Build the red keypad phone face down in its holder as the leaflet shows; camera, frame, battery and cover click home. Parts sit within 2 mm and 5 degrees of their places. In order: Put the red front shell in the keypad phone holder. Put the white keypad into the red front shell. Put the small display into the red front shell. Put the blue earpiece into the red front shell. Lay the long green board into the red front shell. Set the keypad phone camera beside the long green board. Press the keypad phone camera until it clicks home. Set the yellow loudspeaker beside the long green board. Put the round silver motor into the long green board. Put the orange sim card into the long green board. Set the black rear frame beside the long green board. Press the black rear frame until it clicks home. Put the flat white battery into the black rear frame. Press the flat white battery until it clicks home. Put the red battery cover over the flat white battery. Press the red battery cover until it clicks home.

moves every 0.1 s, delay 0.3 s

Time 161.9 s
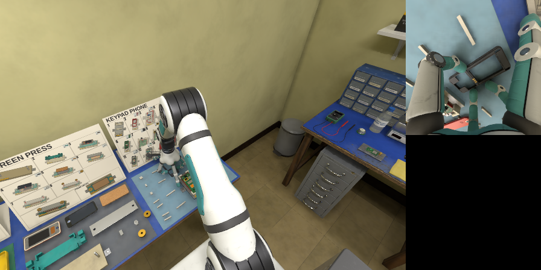C543 R464712413500600500576500565049t500466637i607465634m519526634r481526634l393465634e492573352

R500484500t500506497i494502504l505502504
R500488499i493502504l504502503
R501492499m499497498r500497498l504501502
R501496500i495502502l501500500
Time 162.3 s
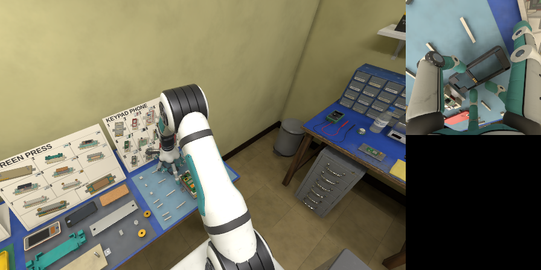C543 R464706413500600501576500565049t500466635i600467639m518526633r482526633l398467638e493569349

Ri496502502m500496499r500496499l501500501
Ri496501502l504501502
Rt500506497l503501502
R504495497l498500499
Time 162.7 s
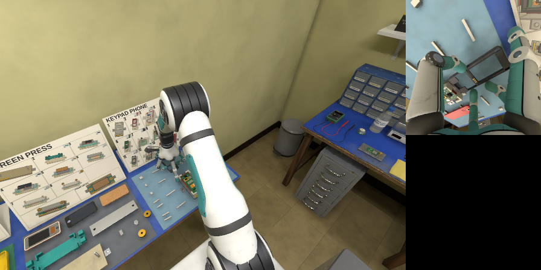C543 R464703413500600501576500565049t500466635i593470643m518527633r481526633l403468642e494567348

R509487492
R515484485500495500500
R522486479500485500500
R522491480500472500500
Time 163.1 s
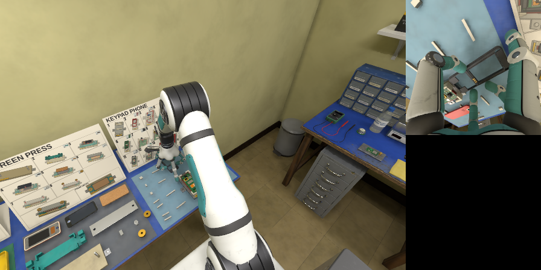C543 R464702413500600500576500565049t500466635i589471645m518526634r482526633l407470645e494567348

R516495485500460500500
R511498490499454499500
R510499491499452499500
R510500491500451499500
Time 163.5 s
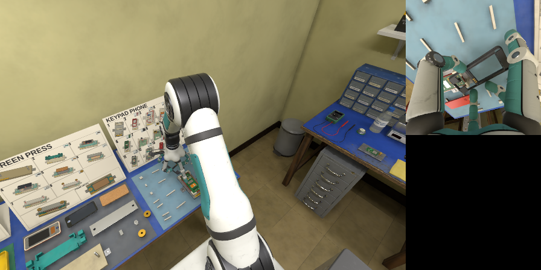C543 R472697406500600501559499581049t500466635i589471645m518526634r482526633l401468641e499559342

R510500491500451499500m501496499r499496499
R510499491500451499500
R510500491499451499500
R510501491499451499500
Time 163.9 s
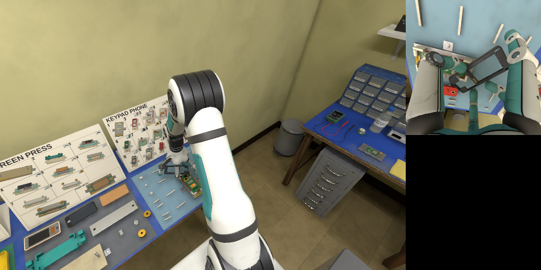C543 R476697401501600501492500600049t500466635i589471645m518526634r482526633l401468641e501556340

R509502491500452499500
R509502491500452499500
R510503491499451499500
R509504492499451499500
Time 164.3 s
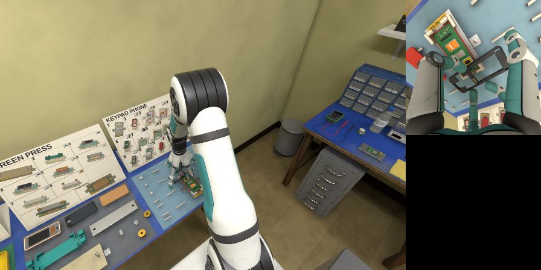C543 R480697398502600500427501568049t500466635i589471645m518526634r481526634l401468641e502554339

R509505492499452499500
R507505493499456499500
R506506494500462499500
R504506496500471499500
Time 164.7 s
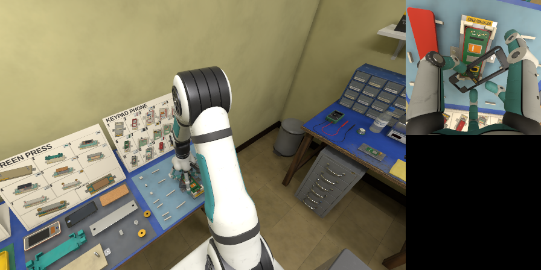C543 R484699394502600501400502501049t500466635i589471645m518526634r481526634l401468641e503553338

R502503498500481500500
R501503499500490500500
R501504499500496500500
R501504499
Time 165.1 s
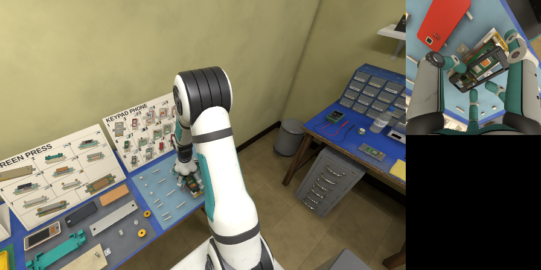C543 R486702392503600502415503447049t500466635i589471645m518526634r481526634l401468641e504554338

hold
hold
hold
hold
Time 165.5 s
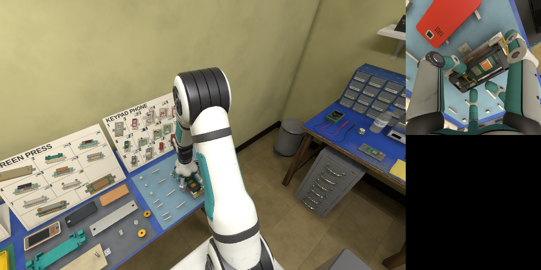C543 R486703392503600502421503439049t500466635i589471645m518526634r481526634l401468641e503555339

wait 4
R500502500
R500505500500499500500
R501505500
R501503500
R501502500500500500500
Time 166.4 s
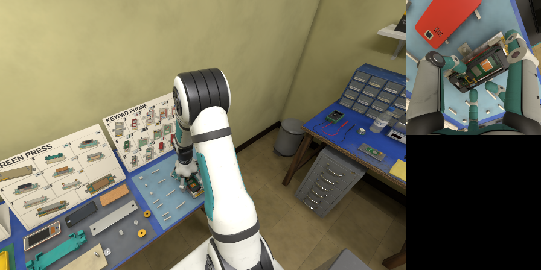C543 R486704392503600502421503439049t500466635i589471645m518526634r481526634l401468641e503555340

R501502499
hold
R500501499
hold
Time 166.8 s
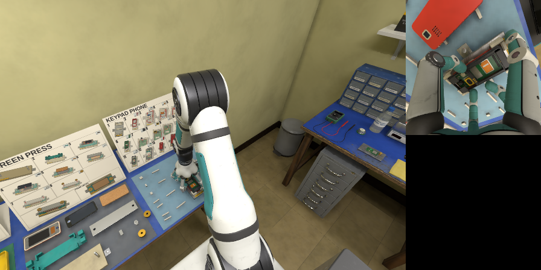C543 R486706392503600502421503439049t500466635i589471645m519526634r481526634l401468641e503556341

hold
hold
R501498500t500503498m501498499r500498499
R501497500t500499500m500499500r501500500l499500500
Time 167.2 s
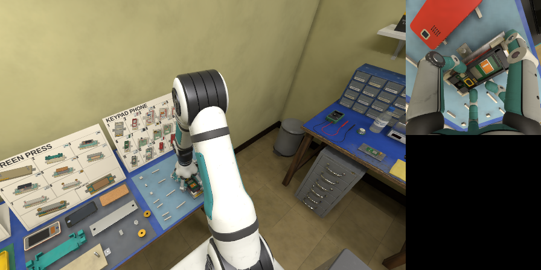C543 R486707392503600502421503439050t500466635i589471645m519526634r481526634l401468641e502557341

R501496499t500499501m500501501r500501501
R501495499m501501502r499501502
R501494500t500497503i509497495m502503504r497503504l495498496
R501495500t500496505i513496492m503504506r496504506l491497493
R501497499t500497504i513496492l490496492
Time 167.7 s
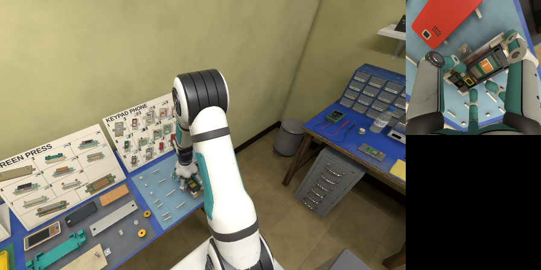C543 R486706392503600502421503439050t500465636i589471645m519527634r481527634l401469641e503556341

Ri513496491l491497493
Ri510497493l494498495
R500499500i508498494m501500500l497499497
Rt500503497i506498495m500499498r501499498l498499498
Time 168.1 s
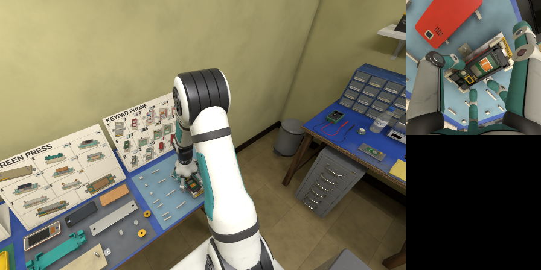C543 R486704392503600502421503439060t500462641i602467638m522531640r477531640l392465634e503555340

R502500498499500501500t500507492m497496494r503496494
R504501497498500503500t500511493m495494493r505493493
R505501496m494492494r506492494
R505501496t500505498m494492497r506491497
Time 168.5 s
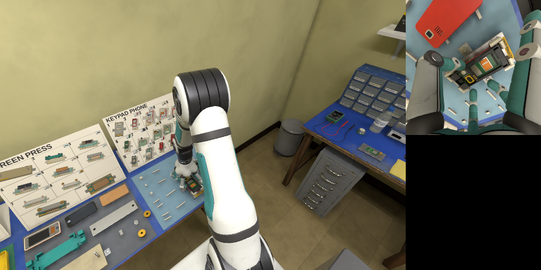C543 R486704392503600502421503439058t500464639i612464630m522530639r478530639l389464631e503555340

R504500496t500503499r504495499
R504500496t500502500m497496500r503496500
R504501497t500503500
Rt500493501i499500501m499499499r501499499l501500500
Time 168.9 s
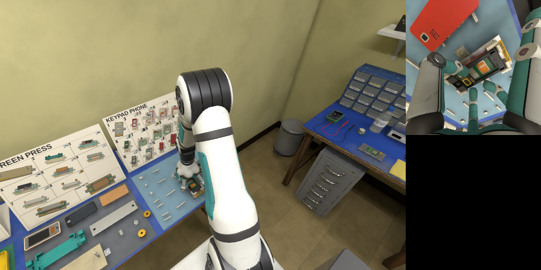C543 R488705391500600500421500439036t500474633i613463629m515521633r484521633l387463629e504555340

R501501499t500502500m500499500r501499500
R501502499l499500499
R501505499l498499498
R500507499l498499498
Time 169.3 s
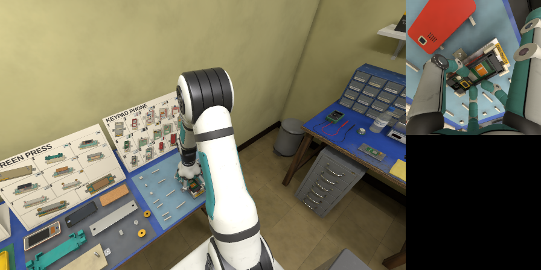C543 R489705390500600500421500439033t500472633i613463629m513519632r486518632l389464630e505555340

R500509499i501500499l496499497
R501511499
R501511499t500501500i500501500m499500500r500499500l498500498
R501512499t500502500i498501502m498498500r501498500l504501503
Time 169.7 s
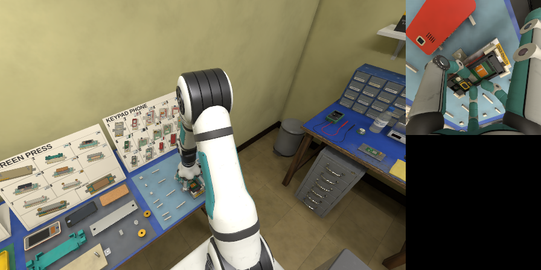C543 R488707390500600500421500439029t500477632i612463630m514518632r487518632l390464632e504556341

Rt500502500i495502504l506502505
Ri495502505l506502505
Ri495501504l506502505
Ri497501502l506502505
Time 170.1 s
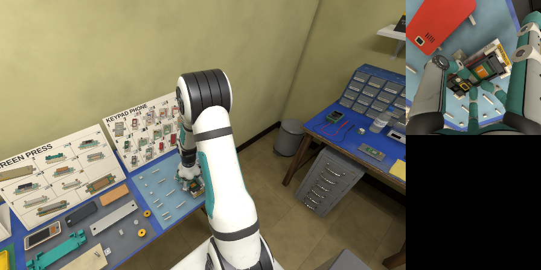C543 R488707391500600500421500439028t500477630i610465632m513518630r488517630l390464631e504556343

R501509499l505502504
R501502500t500498502i502499499m500501502r499502502l501500500
R502495500t500494503i507498494m502505503r496506503l494498495
R502489500t500491503i508497493m504508503r495508503l489496491
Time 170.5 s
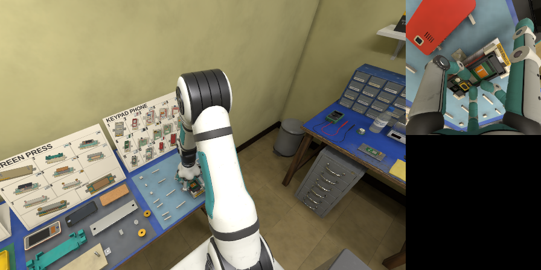C543 R488707390500600500421500439025t500479629i603467638m513517629r488516629l397466637e504556343

R501484499i504499496r495507502
R501483499m503504501
R500485499r499502500
R501490499t500499500
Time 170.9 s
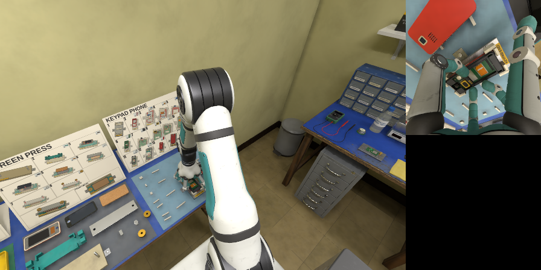C543 R489704390500600500421500439038t500473632i607465635m515522632r484521632l390464632e505555340

R501494500
hold
R500499499
hold
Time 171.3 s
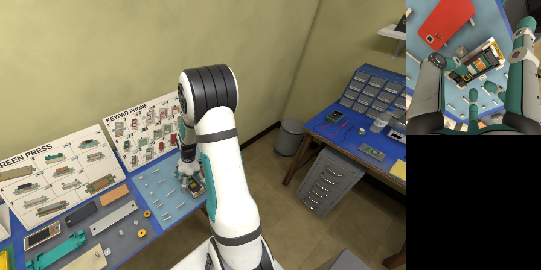C543 R489699390500600500421500439044t500470633i606466636m518524633r483524633l388463629e506552336

hold
R494498492500502500500
R485496482500505500500
R473494468500508500500
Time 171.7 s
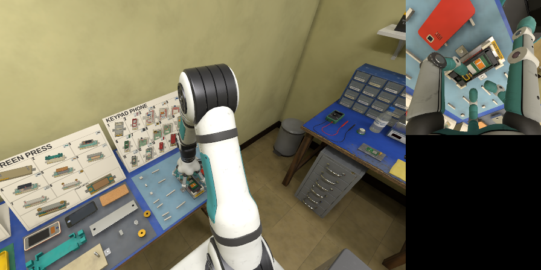C543 R489699390500600500421500439044t500470633i606466636m518524633r483524632l388463629e506551336

R463493457500510500500
R457492451500512500500
R456492449500513501500
R456491449500513501500
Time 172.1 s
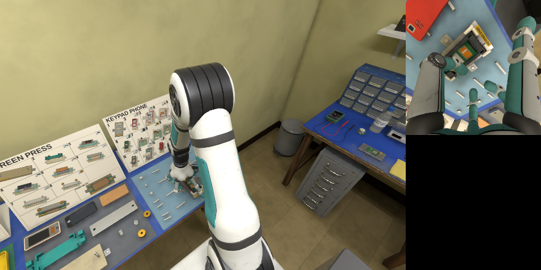C543 R480697380501600500416500446044t500470633i606466636m518524633r483524632l388463629e503549331

R456491450499513501500
R456492450499512501500
R456492450499512501500
R456491449499513501500
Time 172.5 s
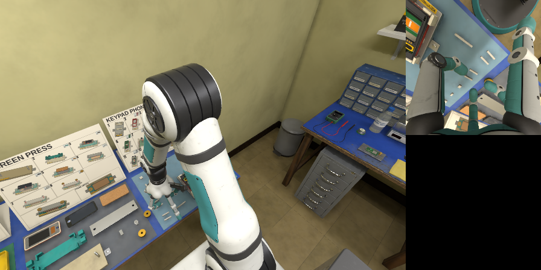C543 R460694358501600501407501463044t500470633i606466636m518524633r483524632l388463629e496545319

R456491449499513501500
R456491449499513501500
R456491450499513501500
R456492450499512501500i505498496
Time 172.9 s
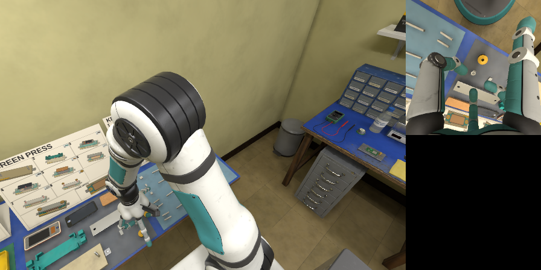C543 R441690337501600501402501481044t500470633i606466636m518524633r483524632l388463629e490543308

R456492450499512500500
R456491450499513500500
R456491450499513501500i504499497
R456491449499512501500i504499496
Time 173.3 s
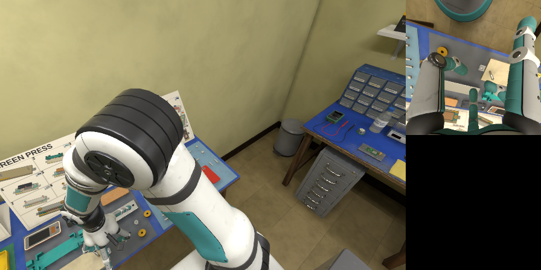C543 R421687315500600501400500500044t500470633i607465635m518524633r483524632l388463629e483544298

R455491449499512501500
R455491450499513501500
R457492452499513501500
R463493457499511501500
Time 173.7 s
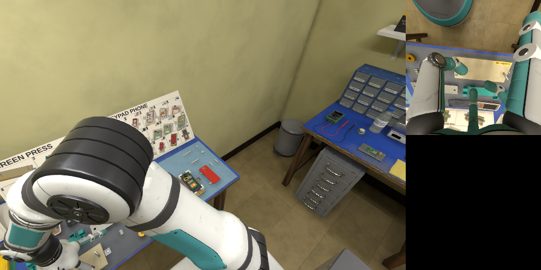C543 R402683293501600501402501519044t500470633i611464631m518524633r483524632l388463629e475548290

R470493465499508501500
R479495476499506501500
R488497486500504500500
R495498494
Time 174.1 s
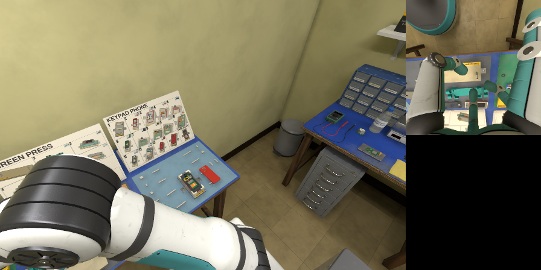C543 R384681274500600500407500536044t500470633i613464629m518524633r483524632l388463629e466555282

hold
hold
hold
hold
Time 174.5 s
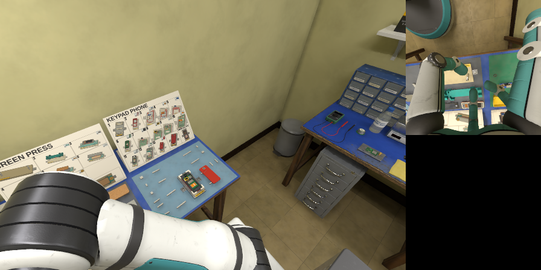C543 R379680268501600500409500541044t500470633i613464629m518524633r483524632l388463629e462558278

hold
R502498500
hold
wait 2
B501502500
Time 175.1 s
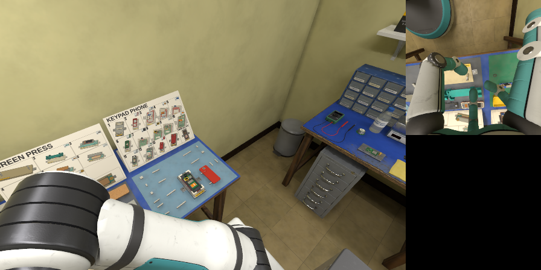C543 R379679269500600500409500541044t500470633i613464629m518524633r483524632l388463629e462558278

B505508500
B510518500
B515527500
B520535500
R500500501 B524543500
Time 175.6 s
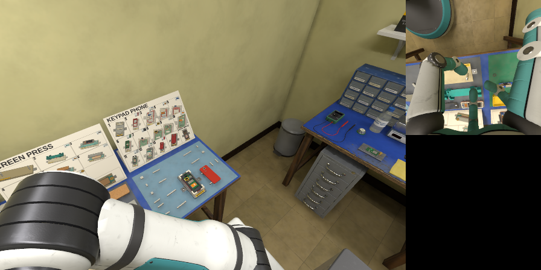C543 R379679268500600500409500541044t500470633i613464629m518524633r483524632l388463629e461558278

B527549500
B530553500
B532557500
B533559500
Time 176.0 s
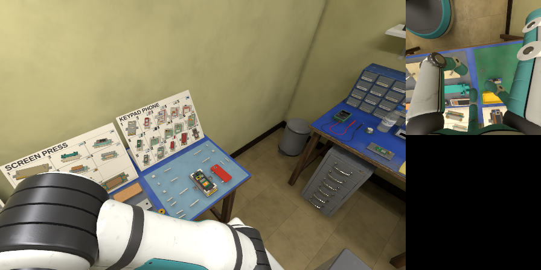C543 R379679268500600500409500541044t500470633i613464629m518524633r483524632l388463629e461558278

B533559500
B532557500
B531555500
B528551500
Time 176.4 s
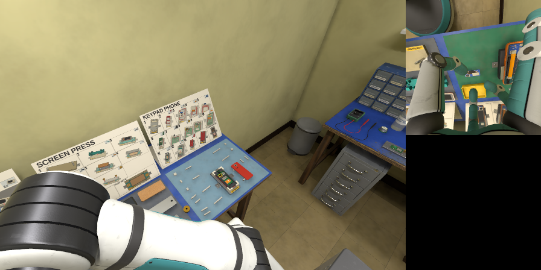C543 R379679268500600500409500541044t500470633i613464629m518524633r483524632l388463629e462558278

B525545500
B522538500
B517530501
B512521500
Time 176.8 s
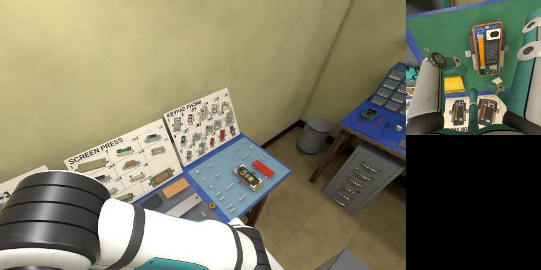C543 R380679269501600500409500541044t500470633i613464629m518524633r483524632l388463629e463558278

R503498500500500501500 B507512500
hold
R502499500
hold
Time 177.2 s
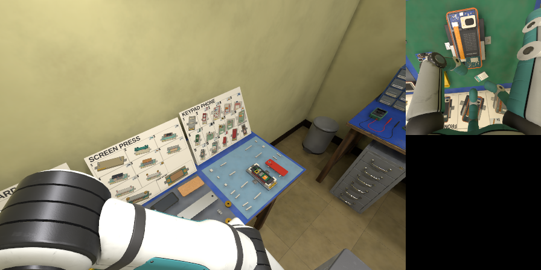C543 R380679269501600500409501541044t500470633i613464629m518524633r483524632l388463629e464557279

hold
hold
hold
hold
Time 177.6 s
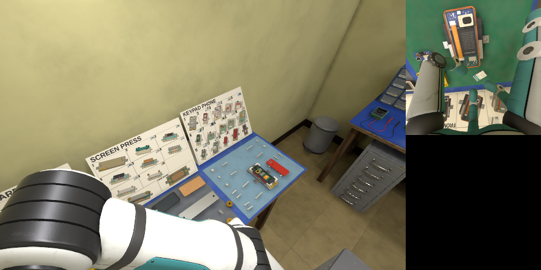C543 R379679269500600500409500541044t500470633i613464629m518524633r483524632l388463629e463558278

R496506506
R488515513
R478527522
R472535529500499500500
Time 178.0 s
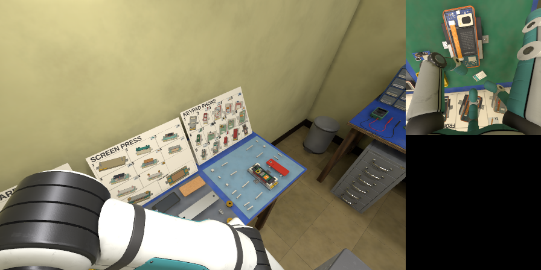C543 R379679269500600500409500541044t500470633i613464629m518524633r483524632l388463629e463558278

R472536530
R476530525500499501500
R483520517
R491512510
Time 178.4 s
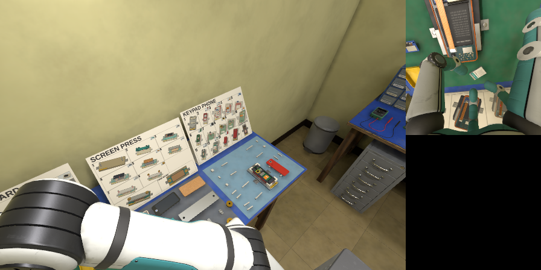C543 R370690277501600500408500540044t500470633i613464629m518524633r483524632l388463629e453568282

R497507504
R500505501
R501502500
R501501500
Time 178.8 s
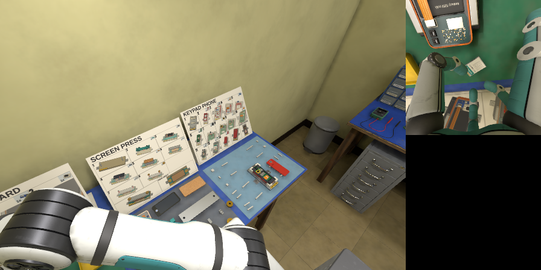C543 R362701285500600500408500539044t500470633i613464629m518524633r483524632l388463629e446579285

hold
hold
hold
hold
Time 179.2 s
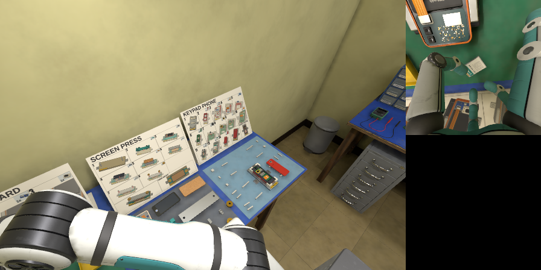C543 R362703286500600500408500539044t500470633i613464629m518524633r483524632l388463629e445580286

R502507500
R503515501
R503518501
R502516500
R501511500
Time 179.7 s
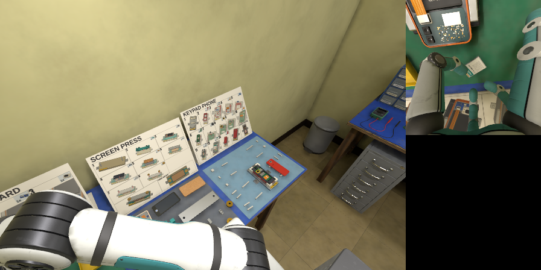C543 R362704286500600500408500539044t500470633i613464629m518524633r483524632l388463629e445581286

R501507500
R501503500
R502501500
hold
